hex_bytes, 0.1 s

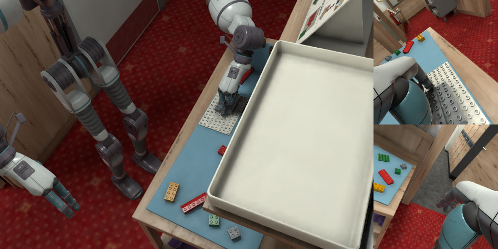R -463 847 413, 1 100 0, 79 -1 -61, 119, tips 21 -14 152, 30 130 154, 6 130 155. L 40 1048 867, -1 100 1, 49 0 87, 63, tips 22 -2 153, 20 -116 156, 8 -55 78. Base. Camera 1096, -10 80 59, 99 12 0

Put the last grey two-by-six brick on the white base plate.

8008008008008008000008008008008008008008008008008017FF7AC8008008006ED7FF8307FF8087C77F180080782D800800800
